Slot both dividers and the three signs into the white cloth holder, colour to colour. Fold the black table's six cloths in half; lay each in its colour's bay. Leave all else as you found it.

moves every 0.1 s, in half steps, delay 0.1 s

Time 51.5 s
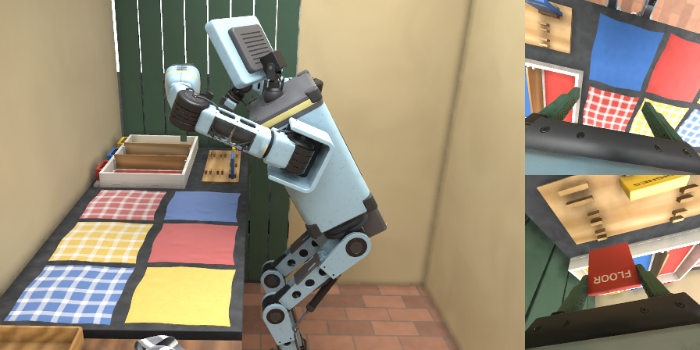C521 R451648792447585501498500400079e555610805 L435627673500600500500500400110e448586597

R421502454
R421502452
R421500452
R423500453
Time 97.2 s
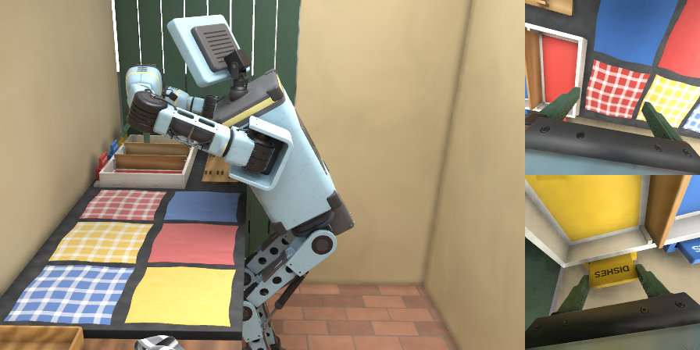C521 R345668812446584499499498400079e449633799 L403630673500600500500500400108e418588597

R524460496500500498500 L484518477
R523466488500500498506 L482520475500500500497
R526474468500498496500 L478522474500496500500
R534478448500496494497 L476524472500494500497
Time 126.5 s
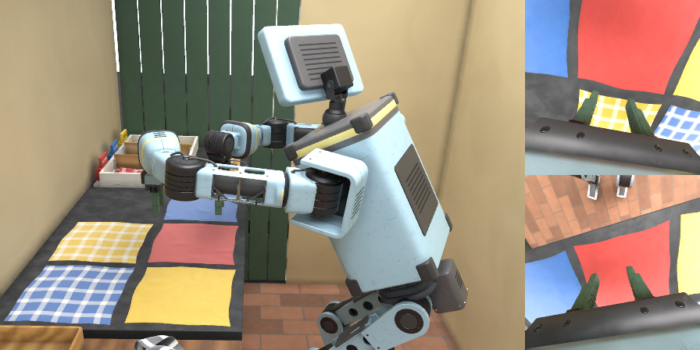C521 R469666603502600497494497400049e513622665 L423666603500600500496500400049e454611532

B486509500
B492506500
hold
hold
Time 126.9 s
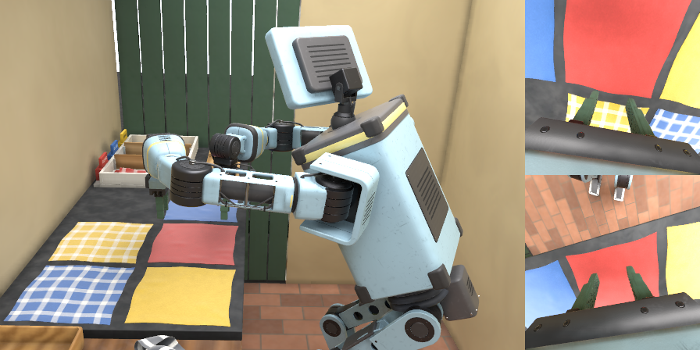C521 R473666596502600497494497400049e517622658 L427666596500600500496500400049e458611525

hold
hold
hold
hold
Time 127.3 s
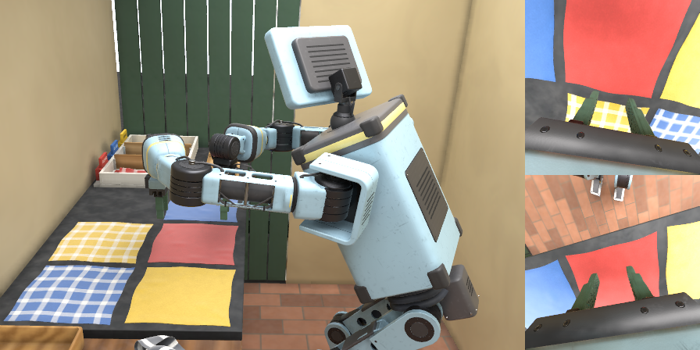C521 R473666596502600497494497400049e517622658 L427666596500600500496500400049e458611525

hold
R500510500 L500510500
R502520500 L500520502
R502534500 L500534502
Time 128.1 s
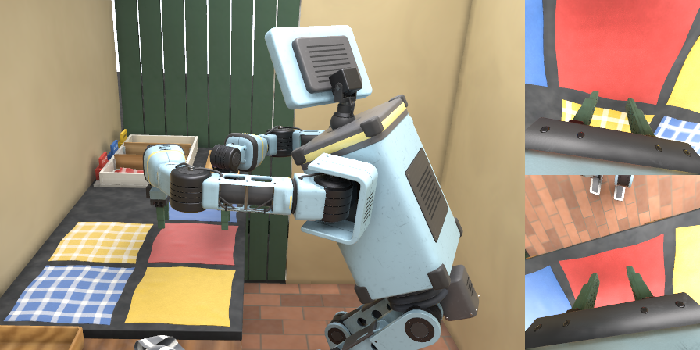C521 R474676596502600497494497400049e518627659 L427675597500600500496500400049e458616526

R502544500 L502544502500498502500
R502536498 L500536500
R502524498 L500526500500500500500
R502518500 L500518500
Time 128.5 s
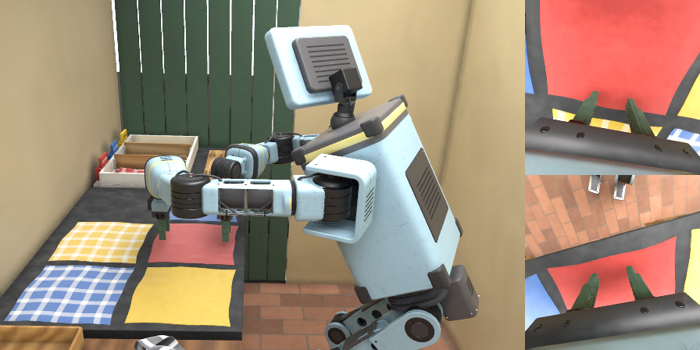C521 R474686596502600497494497400049e519633659 L427685597499600500497500400049e458621527

R500516500 L500516500
R500512500 L500512500
R500506498 L500508500
R500502500
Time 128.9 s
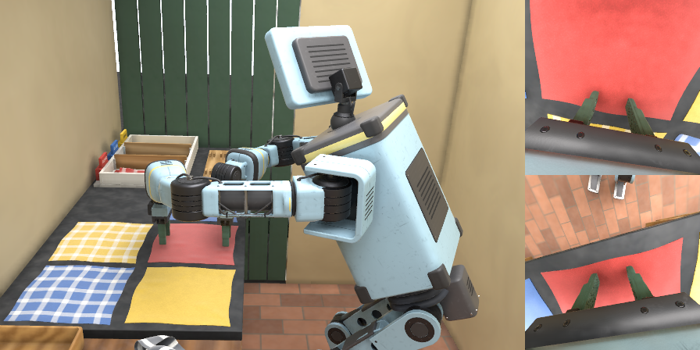C521 R475689596502600497494497400049e519635659 L427689597500600500496500400049e458622527

hold
hold
R498504502 L500504500
R496510504 L498510500
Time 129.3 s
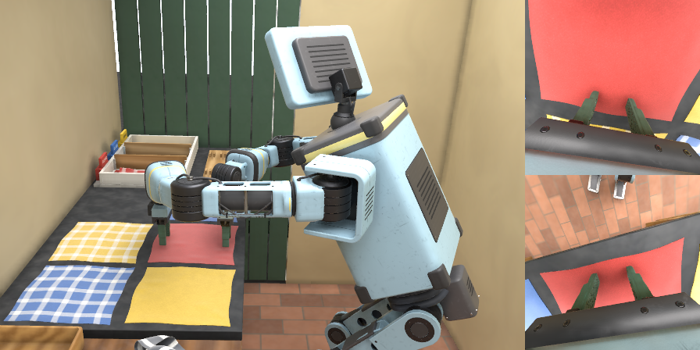C521 R475690596502600497494497400049e519635659 L427689597500600500496500400049e458623527

R496512504 L498512500
R498510502 L500510500
R498508500 L500510498500500500497
R498508500500498500497
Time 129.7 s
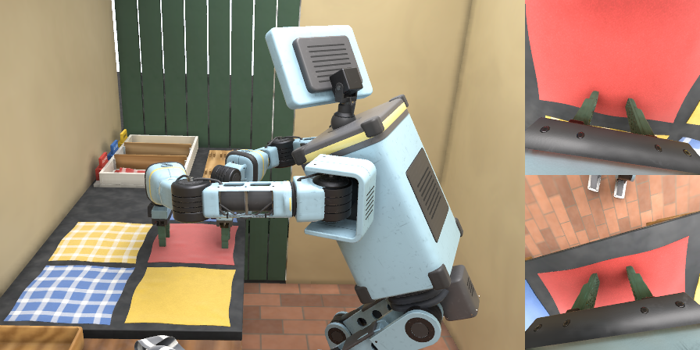C521 R474691597502600497494497400049e519636659 L427690597499600500496500400049e458623527

hold
R498506500 L500508500
R498506500498500500509
hold
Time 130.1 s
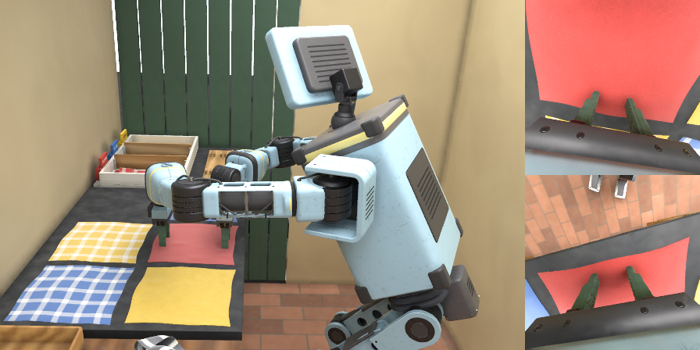C521 R474691597502600497495498400049e519636658 L427690598499600500496500400047e458623527

R498506500498500500500
R498506500
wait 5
R498506500500500500500
R498506500502500500500 L500508498500500498500
hold
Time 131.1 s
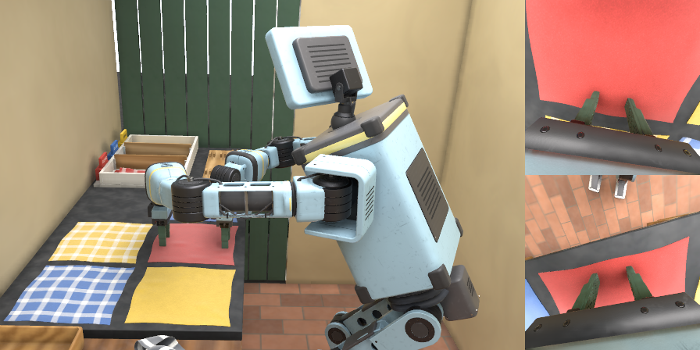C521 R474691597503600498494498400048e519636658 L427690598499600500496500400047e458623527

R498506500500500500495 L500508498500500500497
hold
L500508500500500498497
hold
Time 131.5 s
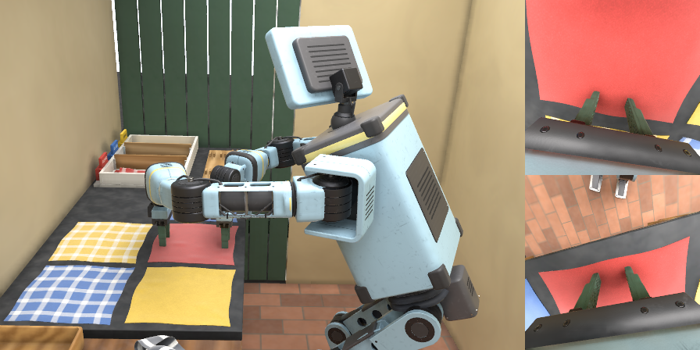C521 R474691597503600498495498400044e519636658 L427690597499600501496501400046e458623527

hold
hold
R498506502500500500495 L500508500500500500494
hold
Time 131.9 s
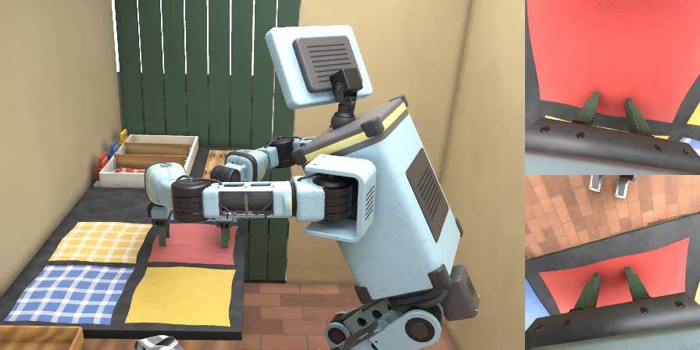C521 R474691596503600498495498400044e519636658 L427690597500600501496501400044e458623527

hold
R500508502
R500508502500500500494 L500506500500502500494
hold
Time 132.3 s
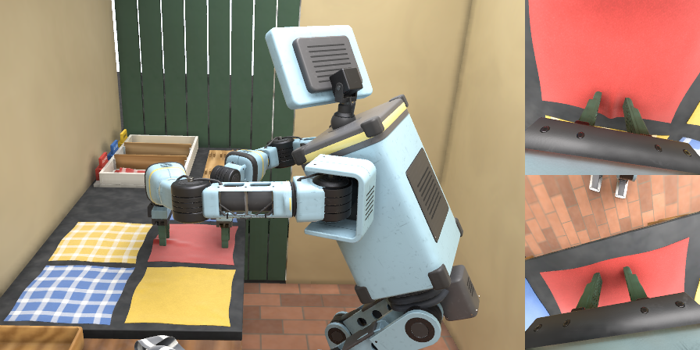C521 R474691597502600498495498400034e519636658 L427690597499600501496501400034e458623527

R498506502 L500508500500500498500
hold
R500506500500500500495 L500508500500500500495
hold
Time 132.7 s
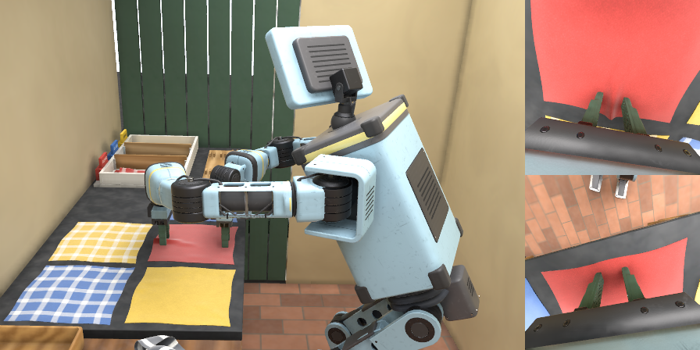C521 R474691597503600498495498400030e519636658 L427690597500600501496501400030e458623527

hold
hold
R500508502500500500495 L500508500500500498495
hold
R500506502 L500506500
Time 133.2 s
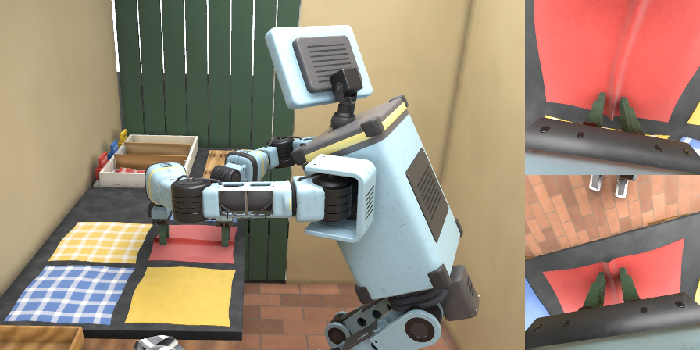C521 R474691597502600498495498400025e519636658 L427690597500600501496501400026e458623527

hold
R500506500500500500495 L500508500500500500495
hold
hold
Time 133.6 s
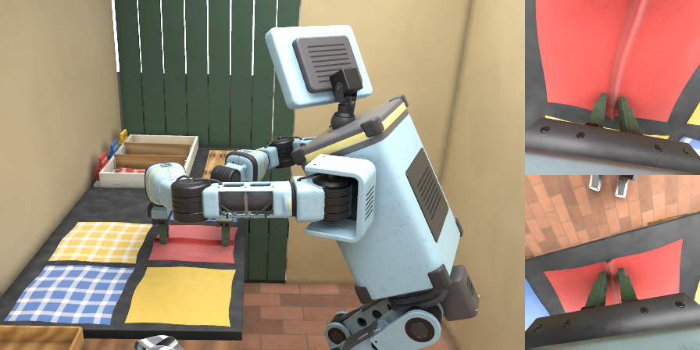C521 R474691597502600498495498400021e519636658 L427690597499600501496501400021e458623527

hold
R500508502500500498495 L500508500500500500494
hold
R500506500
hold
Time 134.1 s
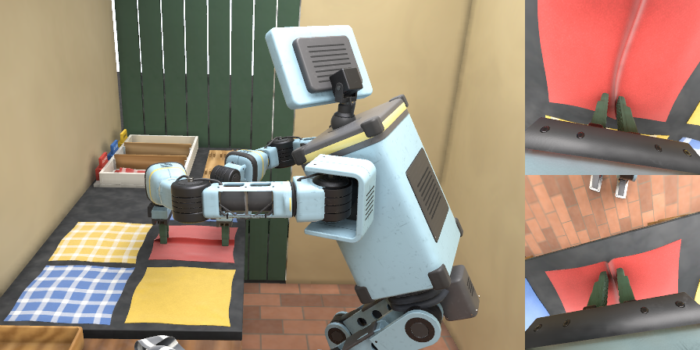C521 R474691597503600498495498400017e519636658 L427690597499600501496501400016e458623527

R500506502500500500492 L500506500500500498492
R500506502500500500492 L500506500500500498492
R500506502500500500495 L500508498500500500495
hold
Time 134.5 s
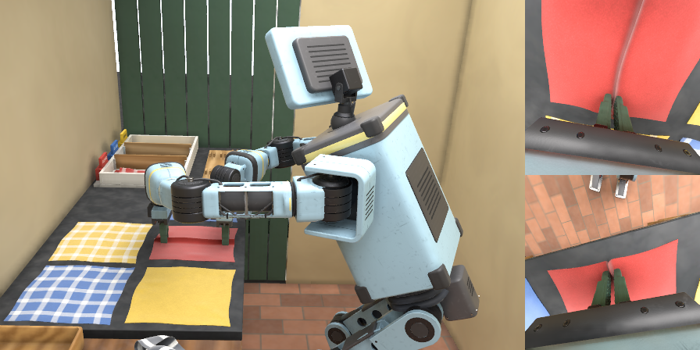C521 R474691597502600498495498400002e519636658 L427690597500600501496501400002e458623527

hold
R500508500
hold
hold
R500506502
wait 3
R500502502 L500502500
R500494502 L500496500
R498484502 L500486500
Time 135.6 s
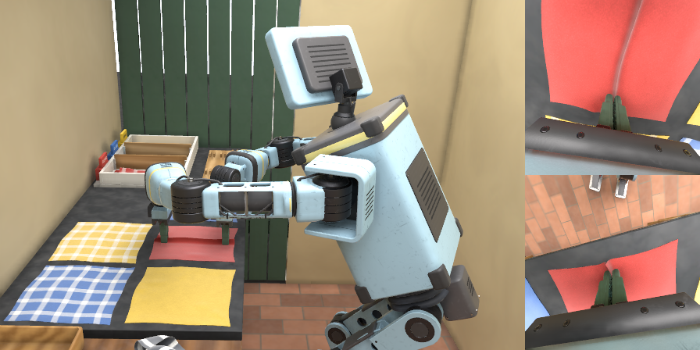C521 R474691597502600498495498400002e519636658 L427690597499600501496501400002e458623527

R500476500500502500500 L500476498
R500472500 L500472498500500498500
R498472500 L500472500
R498472502 L500472500
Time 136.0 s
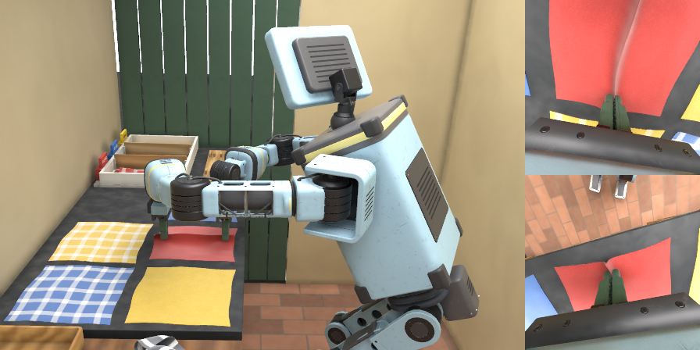C521 R474687597502600498494498400002e519634658 L427686597500600501496501400002e458621526

R500470500500500498500 L500470500
R500464500 L500462500
R498458502 L500456500
R498454502 L500454500
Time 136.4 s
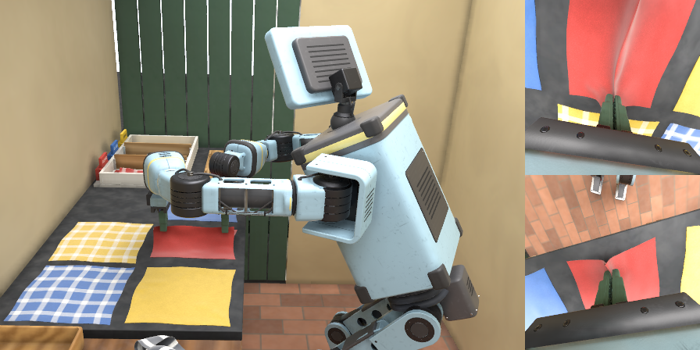C521 R473680597503600498494498400002e518630658 L427679597500600501496501400002e458618526

R498454500 L502454498
R498452496e494466494 L500452494
R501452492502498500500 L501452488500498500500
R501454488 L503454482
